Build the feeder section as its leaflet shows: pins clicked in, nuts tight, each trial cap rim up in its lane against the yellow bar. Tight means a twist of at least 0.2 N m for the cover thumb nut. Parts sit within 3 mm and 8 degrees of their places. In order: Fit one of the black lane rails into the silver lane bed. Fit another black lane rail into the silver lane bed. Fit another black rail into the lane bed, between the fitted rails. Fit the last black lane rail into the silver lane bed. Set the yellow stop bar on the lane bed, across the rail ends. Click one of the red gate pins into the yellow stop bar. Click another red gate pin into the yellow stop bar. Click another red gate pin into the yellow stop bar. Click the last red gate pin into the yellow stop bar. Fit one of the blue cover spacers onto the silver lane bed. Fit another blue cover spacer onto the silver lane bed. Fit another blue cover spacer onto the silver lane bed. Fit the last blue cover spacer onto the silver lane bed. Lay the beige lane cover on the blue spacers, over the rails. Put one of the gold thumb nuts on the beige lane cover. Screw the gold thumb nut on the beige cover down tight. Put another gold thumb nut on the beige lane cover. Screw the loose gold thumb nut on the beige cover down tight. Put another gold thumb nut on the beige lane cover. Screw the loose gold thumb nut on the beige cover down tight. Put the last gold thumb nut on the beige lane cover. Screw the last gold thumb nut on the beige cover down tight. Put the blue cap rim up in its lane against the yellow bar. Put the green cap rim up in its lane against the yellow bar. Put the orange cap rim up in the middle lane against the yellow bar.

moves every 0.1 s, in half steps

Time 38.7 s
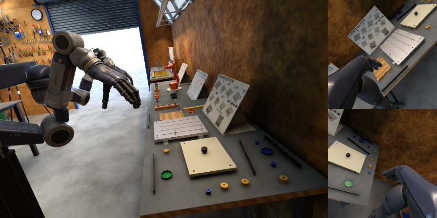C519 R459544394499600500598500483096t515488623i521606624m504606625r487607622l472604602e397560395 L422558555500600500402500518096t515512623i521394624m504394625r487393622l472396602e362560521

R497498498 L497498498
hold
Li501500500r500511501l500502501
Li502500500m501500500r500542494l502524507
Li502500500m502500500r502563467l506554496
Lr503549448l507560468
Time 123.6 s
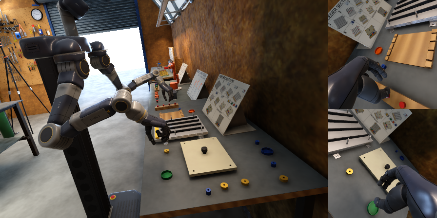C519 R481597423500600500592500540028t515525624i524568625m506568625r490541566l479539559e386572408 L493611618500600499422500563023t515472624i524434625m506434625r490460566l478461559e411575597

L505508547503508499500
L502508532503506499500
L502506517500504500500
hold
hold
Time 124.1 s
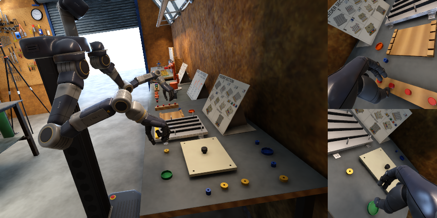C519 R481597422500600500592500540028t515525624i524568625m506568625r490541566l479539559e386572408 L495612624500600500425500566023t515472624i524434625m506434625r490460566l478461559e415571602

hold
hold
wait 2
L499500497
hold
hold
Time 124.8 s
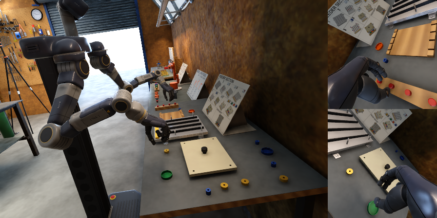C519 R481597422500600500592500540028t515525624i524568625m506568625r490541566l479539559e386572408 L495613624500600500425500566023t515472624i524434625m506434625r490460566l478461559e415571602

L498512499
L497526498
L497532498502500501500
L497530501
L497522501
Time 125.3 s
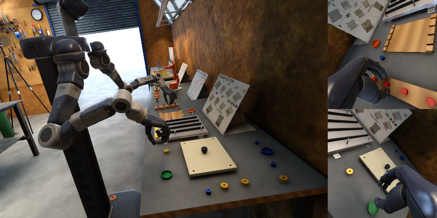C519 R481597422500600500592500540028t515525624i524568625m506568625r490541566l479539559e386572408 L494620624499600500425499566023t515472624i524434625m506434625r490460566l478461559e415572601

L498514499
L498506499
L498502499
hold
Lt500496500i500504500m500504500
Lt500495500i500505500m500505500
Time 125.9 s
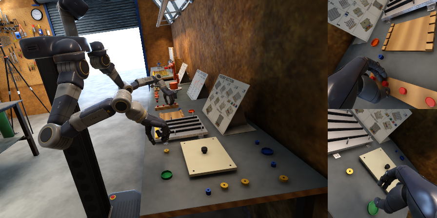C519 R481597422500600500592500540028t515525624i524568625m506568625r490541566l479539559e386572408 L495621624500600501425499566021t515471624i524435625m506435625r490460566l478461559e415572600

Li500505500m500505500
Lt500496500i500505500m500505500
Lt500496500i500505500m500505500
Lt500496500i500505500m500505500
Lt500501500i500505500m500501500
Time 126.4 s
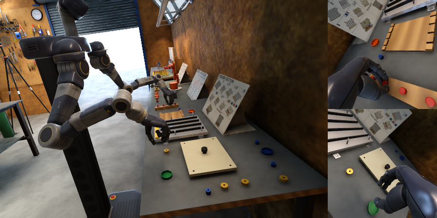C519 R481597422500600500592500540028t515525624i524568625m506568625r490541566l479539559e386572408 L495621624500600501425499566008t515466625i524443626m506443626r490460566l478461559e415572600

Lm500499500
Lt500494498i499502499m500503499
Lt501487497i499502499m500505498r500500498l501500498
Lt501490498i500501499m500504499r500500497
Li499503499m500504498l501500497
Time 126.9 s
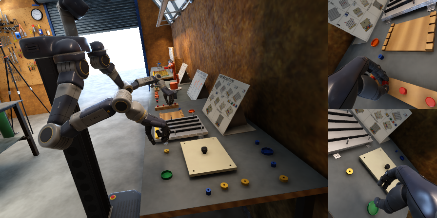C519 R481597422500600500592500540028t515525624i524568625m506568625r490541566l479539559e386572408 L495621624500600501425499566006t515465624i524444626m506443626r490460564l479461558e415572600

Li499504498r500500497
Lr500500497l501500498
Ll501499498
L498494499t500492497r500499497l500500498
L498476499
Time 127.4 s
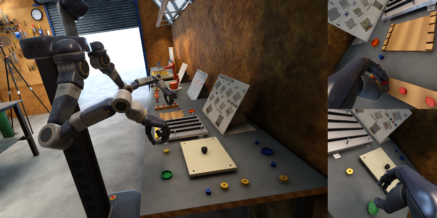C519 R481597422500600500592500540028t515525624i524568625m506568625r490541566l479539559e386572408 L495621624500600501425499566006t515465625i524444625m506443626r490460560l479460554e415572600

L497456494r500499498l500500498
L493450465
L488456430e475526476
L483466406t500491498m500505498r500499498l500499499
L480476396t500490498
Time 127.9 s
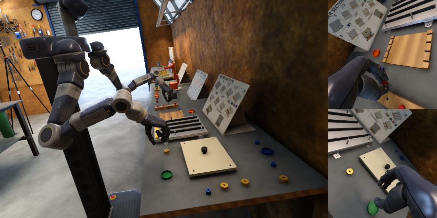C519 R481597422500600500592500540028t515525624i524568625m506568625r490541566l479539559e386572408 L492610611500600501425499566006t515465624i524444625m507443625r490459557l478460552e410577595

L480484393t501489497i499505499m499506498l500499499
L481486391t501488496m499507497r500499499l500499499
L482486392i499505498
L481488394
L480490393
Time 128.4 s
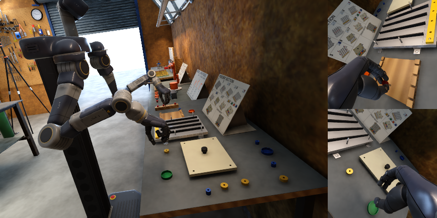C519 R481597422500600500592500540028t515525624i524568625m506568625r490541566l479539559e386572407 L487606581500600501425499566005t516464624i524444625m506443626r490457556l478458551e403585580

L480492393
L481494394
L481494394
L480496393t500491497m500506497
L480496393t499493498i499504499m500505498
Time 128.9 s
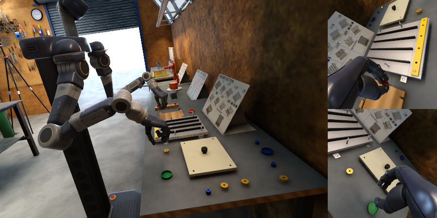C519 R481597422500600500592500540028t515525624i524568625m506568625r490541566l479539559e386572407 L481605552500600501425499566005t516464624i524444625m506443626r490457556l478458551e396588567

L481498394
L481500394i499503499
L480502393
L480504396498500499500
L482508401
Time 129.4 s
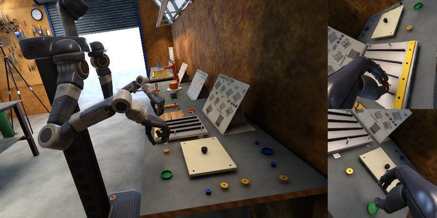C519 R481597422500600500592500540028t515525624i524568625m506568625r490541566l479539559e386572407 L476605522500600501425499566006t515465625i523444625m506443626r490457556l478458551e394589564

L483510411
L487512427e521496515
L489516445e520496514
L491520464e507498504
L493518480
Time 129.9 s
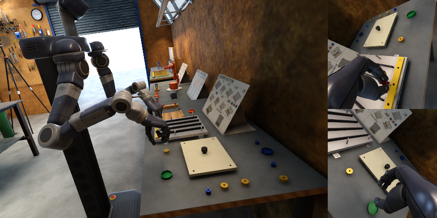C519 R481597422500600500592500540028t515525624i524568625m506568625r490541566l479539559e386572408 L473609504500600501425499566006t515465625i523444625m506443626r490457556l478458551e399588566

L495510492
hold
hold
hold
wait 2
L500498504
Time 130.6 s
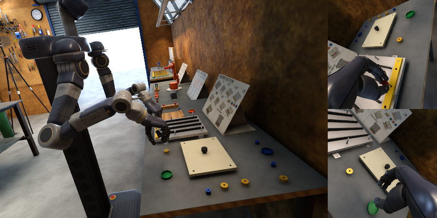C519 R481597422500600500592500540028t515525624i524568625m506568625r490541566l479539559e386572408 L472611502500600500425500566006t515465625i523444625m506443626r490457556l478458551e398588566

hold
hold
hold
L496502502501500498500
L495504501502500492500
L495504501502500492500t500491497m500506497
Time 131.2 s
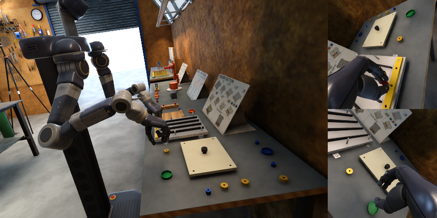C519 R481597422500600500592500540028t515525624i524568625m506568625r490541566l479539559e386572408 L473611503502600501425501566006t515465625i523444625m506443626r490457556l478458551e396588565

L496506502
L497508501
L499510502
L499512502
L496512502
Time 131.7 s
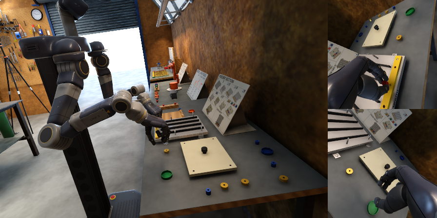C519 R481597422500600500592500540028t515525624i524568625m506568625r490541566l479539559e386572408 L472614503503600502425501566006t515465624i523444625m507443625r490457556l478458551e393588563

L496510502
L499510502t500490497i500504499m499506497
L499514502t500488497m499507497
L498512503
L498508503
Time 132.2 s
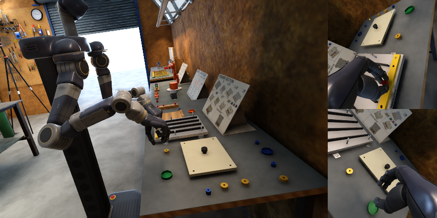C519 R481597422500600500592500540028t515525624i524568625m506568625r490541566l479539559e386572408 L472616503504600502425502566005t515464624i524444625m506443625r490457556l478458551e391588562

L497498501t500489496
hold
hold
hold
hold
hold
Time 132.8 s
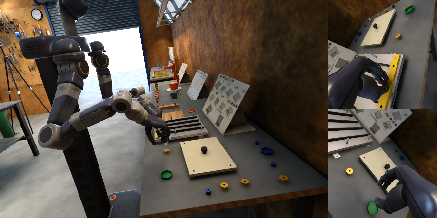C519 R481597422500600500592500540028t515525624i524568625m506568625r490541566l479539559e386572408 L472616503504600502425501566005t515464624i524444625m506443626r490457556l478458551e391589562

L498504503t500488496i498505498m500508496
L496510502498500499500t501485495i498507498m500510495
L497512501t501484494i498507497
L497516501
L496520502
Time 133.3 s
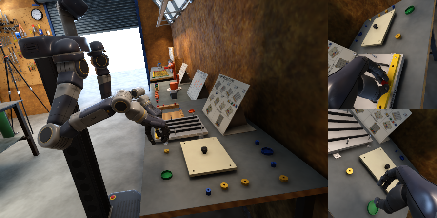C519 R481597422500600500592500540028t515525624i524568625m506568625r490541566l479539559e386571408 L472617503505600501425503566005t515464624i524445625m506444625r490457556l478458551e390588561

L496522502
hold
hold
L496502502
L496494502
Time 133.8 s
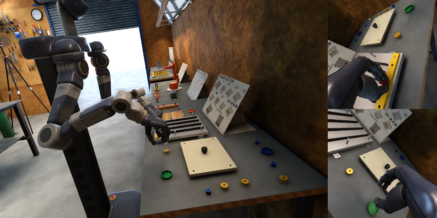C519 R481597422500600500592500540028t515525624i524568625m506568625r490541566l479539559e386572408 L472618503504600501425502566005t516464624i524445625m506443625r490457556l478458551e389588561

L497494501
hold
hold
hold
L497498501t500488496i499505498m499508496
L498494503t500496499i500502500m500503499
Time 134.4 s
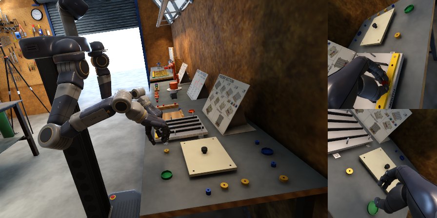C519 R481597422500600500592500540028t515525624i524568625m506568625r490541566l479539559e386572408 L472618503504600501425502566005t515464624i524444625m506443625r490457556l478458551e389589561

L499474506t500501500i500499500m500499500
L502454517500498500500
L511458553500494500500t500502500i500497500m500497500
L521476587500490500500t500508500i500491500m500491500r500503503l500501501
L525486603499488502500r500502506l501502505
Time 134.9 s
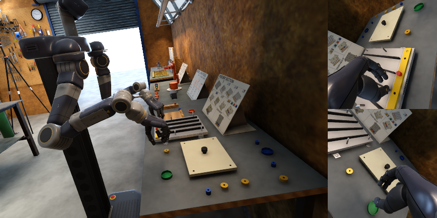C519 R481597422500600500592500540028t515525624i524568625m506568625r490541566l479539559e386572408 L476610516504600501422502562016t515469624i524438625m506437625r490459558l478459552e390588561

L526492606499488502500i500494500m500495500r500501505l501501504
L526496606500488500500r500500503l500501503
L528496607502486501500r500500502l501502503
L528496607501486503500r500500502
L526498606499488502500r500500502l501500502
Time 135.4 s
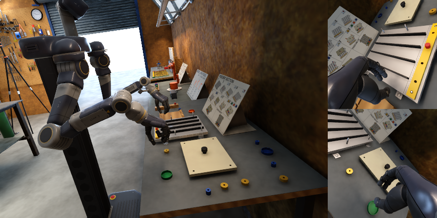C519 R481597422500600500592500540028t515525624i524568625m506568625r490541566l479539559e386572408 L484608545502600501415501552023t515472624i524434625m506434625r490460563l479462558e392589562

L526498606500488500500r500500502
L526498606500486500500r500500502l500499501
L526500606500486500500r500500502l500500501e527494544
L526500606500488500500l500500501
L526502606500488500500
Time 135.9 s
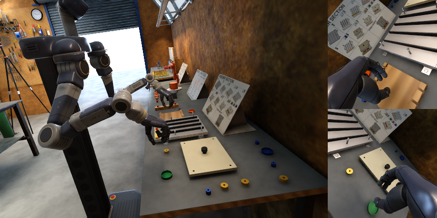C519 R481597422500600500592500540028t515525624i524568625m506568625r490541566l479539559e386572408 L493609573502600501409501541023t515472624i524434625m506434625r490460566l479461559e399587571

L526502606500486500500
L526502606500486500500
L527502604500488500500
L527502604500488500500
L525504603500486500500
